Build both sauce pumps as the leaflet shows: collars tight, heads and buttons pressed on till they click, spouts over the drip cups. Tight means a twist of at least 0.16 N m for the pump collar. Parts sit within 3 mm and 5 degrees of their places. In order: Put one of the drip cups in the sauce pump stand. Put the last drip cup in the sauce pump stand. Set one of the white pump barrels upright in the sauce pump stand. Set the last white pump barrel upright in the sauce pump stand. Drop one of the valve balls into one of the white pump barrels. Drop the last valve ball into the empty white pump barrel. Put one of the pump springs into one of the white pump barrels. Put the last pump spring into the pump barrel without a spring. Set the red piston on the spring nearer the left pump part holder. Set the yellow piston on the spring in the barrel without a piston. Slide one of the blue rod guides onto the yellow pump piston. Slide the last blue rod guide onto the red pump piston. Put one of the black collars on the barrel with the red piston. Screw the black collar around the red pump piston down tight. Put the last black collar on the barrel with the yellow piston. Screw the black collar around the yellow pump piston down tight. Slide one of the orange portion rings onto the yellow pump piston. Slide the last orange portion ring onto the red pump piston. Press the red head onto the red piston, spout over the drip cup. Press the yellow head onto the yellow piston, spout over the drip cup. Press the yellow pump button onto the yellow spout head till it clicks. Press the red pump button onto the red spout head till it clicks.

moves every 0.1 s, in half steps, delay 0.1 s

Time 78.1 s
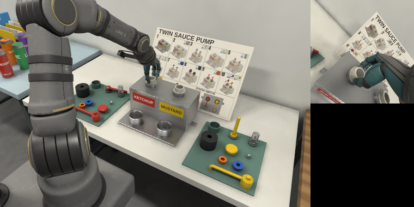C536 R499616447500600500554500584026t513519604i520558605m505558605e450532366

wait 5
Rt501513497i499494499m499494498
Rt500504500i500498500m500498500
Rt500499500i500501500m500501500
Rt500499500i500501500m500501500
Rt500498500i500502500m500502500
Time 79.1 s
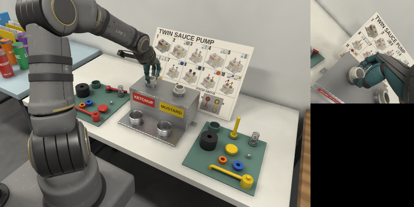C536 R499616447500600500554500584029t512517605i521560605m505559605e450532366

Rt500498500i500502500m500502500
Rt500494500i500506500m500506500
Rt500495500i499505500
Rt500497500i499504500
hold
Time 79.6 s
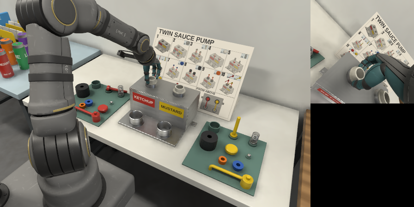C536 R499616447500600500554500584041t512512605i521565606m505565605e450532366

Rm500501500
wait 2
R500498500
R500480500
R496462499500502500500
R476458503500506500500
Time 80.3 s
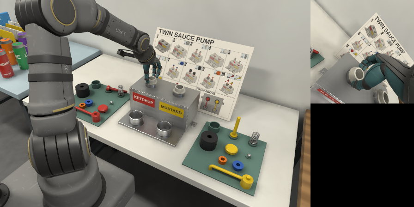C536 R499614447500600500554500584042t512512605i520566606m505567605e450532365

R451470508502510501500
R417498513500512500500
R395524514500516500500
R385546517500518500500
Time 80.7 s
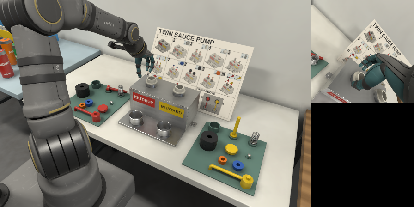C536 R490610449500600500559500581042t512512605i520566606m505567605e444531362

R385560517500520500500
R392572515500518500500
R398582514500518500500
R410594512500518500500
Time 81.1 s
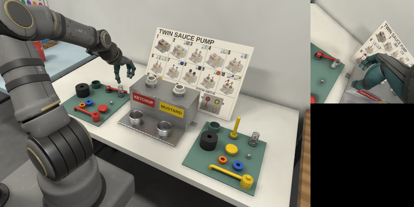C536 R470620451500600500567500574042t512512605i520566606m505567605e428538365

R424600511500518500500
R448594508499516502500
R470578503
R489550501502506501500
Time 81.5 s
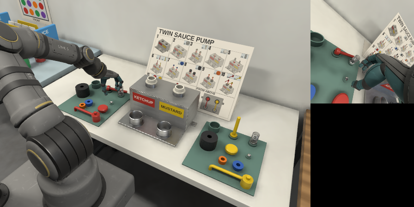C536 R457636453500600500575500566042t512512605i520566606m505567605e415550369

hold
hold
hold
hold
hold
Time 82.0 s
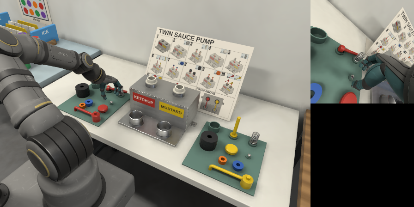C536 R456640453500600501576500565042t512512605i520566606m505567605e413554371

R500524500t500505500i500495500m500495500
R498544499
R498554499497500500500t500506500i500494500m500495500
R498544499t500505500i500496500m500496500
R500526500t501505499m500498500
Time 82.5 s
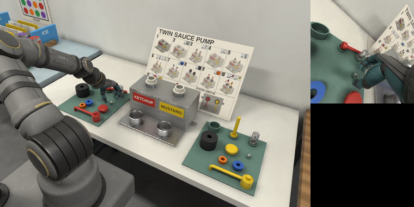C536 R456646453500600500576500565033t512516605i520562606m505562605e413557373

Rt500502500
R503504500t500505499i499496499m500498499
Rt500499500i500499500m500499500
Rt500499500
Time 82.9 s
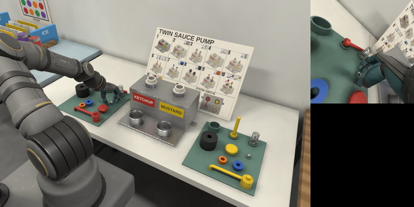C536 R456649453500600499576500565024t513522604i520557605m505559605e413558374

Rt500501500i500498500m500499500
Rt500504500i500495500m500496500
R500502500i500495500
Rt500504500i500495500m500496500
Rt500504500i500495500m500496500
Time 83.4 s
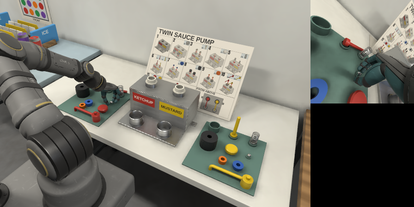C536 R456649453500600500576500565018t513524604i520554605m505556605e413558374

Ri500495500m500496500
Rt500504500i500499500m500496500
Rt500504500m500496500
Rt500504500m500501500
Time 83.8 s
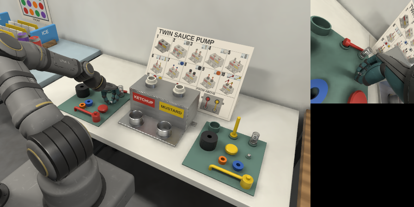C536 R456649453500600500576500565010t513528604i520550606m505551605e413558374

Rt500502499i499496499m500499499
Rt500505498i499494498m500497498
Rt501507497i499493498m500495498
Rt501506498
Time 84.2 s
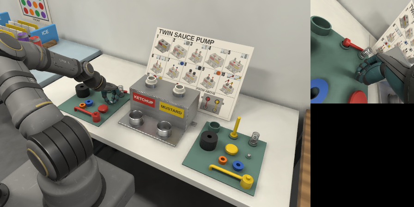C536 R456649453500600500576500565009t513529604i520549605m505552605e413558374

Ri499495499
Rt501506498
Rt501507498i499495498m500495498
Rt501508498i499494498m499494498
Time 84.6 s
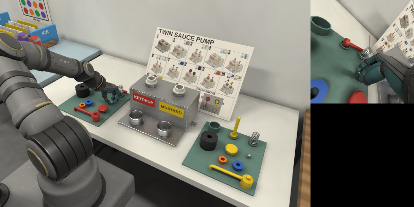C536 R456649453500600500576500565007t513530604i520549606m506551605e413558374

hold
R500498500
R501478498
R504450498
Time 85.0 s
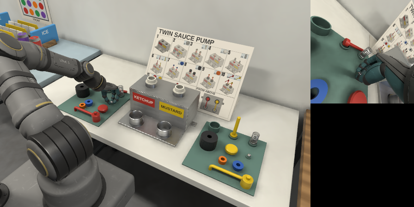C536 R456649453500600500576500565006t513530604i521548605m505551605e413558374

R518414497t501504499i499497499m501496499e509456471
R534392495t501505498
R558384492m500497498
R576390489t501507498
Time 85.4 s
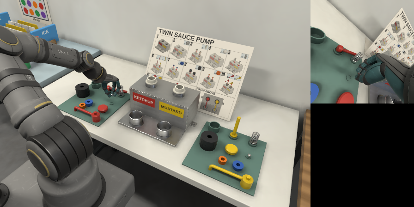C536 R458636453500600500576500565007t513529604i521547605m505550605e414552370

R596404488t501508498i499496499m500496498
R607416487t501509497
R617428485t501507498
R621440483t500505499i499497499m500497499
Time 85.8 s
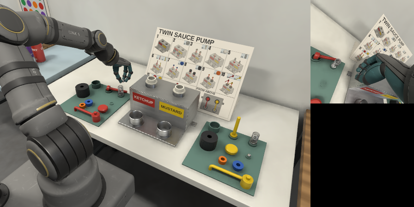C536 R473618451500600500576501565006t513530604i521548606m505550605e424541366

R619458482
R609476484
R577502490501500498500t501506498
R545522494
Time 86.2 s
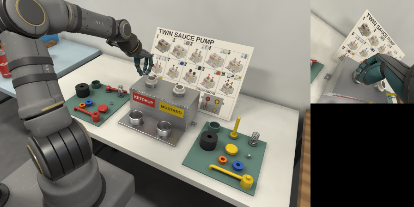C536 R493609448500600499576501565007t513529604i521548606m506550605e436536367

R515524498
R504516498
hold
hold
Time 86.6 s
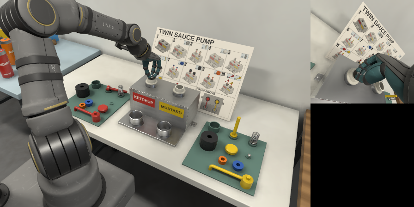C536 R499612447500600500576500565007t513529604i521548606m506550605e439536369

hold
Rt500504499i499498499m500498499
Rt500501500i500499500m500499500
Rt500499500i500501500m500501500
Rt500499500i500501500
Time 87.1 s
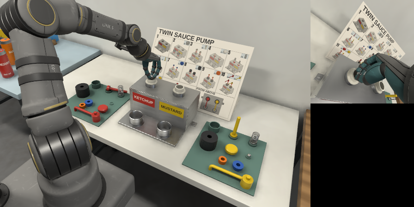C536 R499612447500600500576500565008t513529604i520548606m506550605e439536369

Rt500498500i500502500m500502500
Rt500498500i500503500m500503500
Rt500495500i500507500m500506500
Rt500495500i500508500
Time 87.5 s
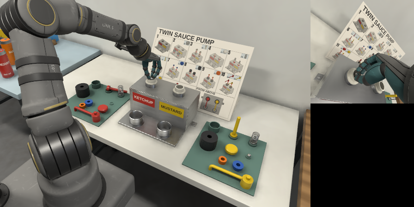C536 R499612447500600500576500565012t513527604i521550606m506553605e439536369

Rt500496500
hold
Ri499501500
Rt500499500
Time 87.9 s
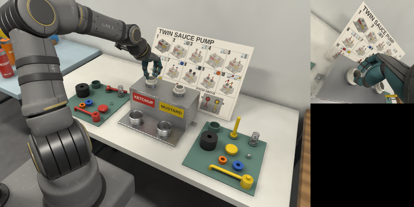C536 R499612447500600500576500565023t512522604i521558606m506558605e439536369

hold
hold
R507482495t500498500i500501500m500501500
R517462486500496500500
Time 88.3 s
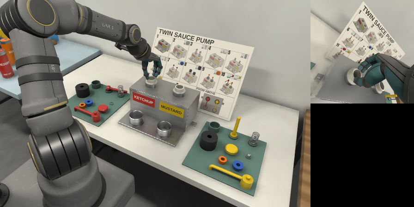C536 R499612447500600500576500565024t512521604i520558606m506558605e439536369

R544456467500494500500t500499500
R571468445500490500500
R593490427499490502500
R603504418500488500500
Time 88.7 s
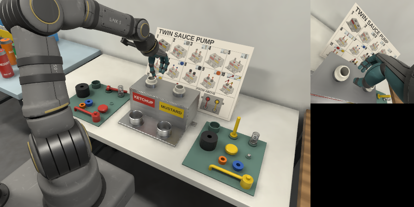C536 R507605441500600500573500568026t512520604i520559606m506559605e443532364

R606518415500488500500
R608526416500488500500
R605532416500488500500
R605536416500488500500
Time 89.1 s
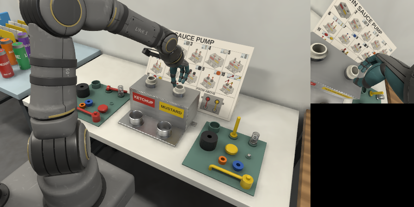C536 R525608427500600500568500573026t512520604i520559606m506559605e456528357

R605540416500488500500
R605542416500488500500e567516508
R606544417500488500500e570524511
R603548418500488500500
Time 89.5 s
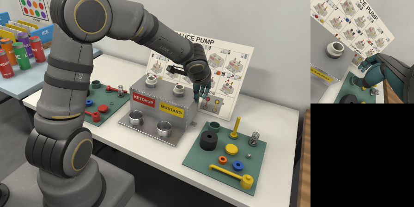C536 R543615412499600500563500578026t512520604i520559606m506559605e468529356

R603550418500488500500
R602552419501488498500
R599556419501488498500
R598560421500490497500
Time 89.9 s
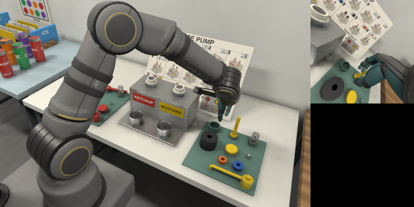C536 R561623398499600500557500582026t512520604i520559606m506559605e482535358

R595564424498490499500
R590568430500490500500
R572566441500490500500
R551560457
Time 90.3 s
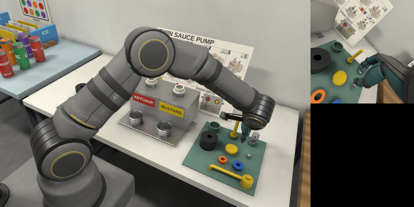C536 R578634385499600500551501586026t512520604i520559606m506559605e498547357

R527538478500496497500
hold
R503506500
hold
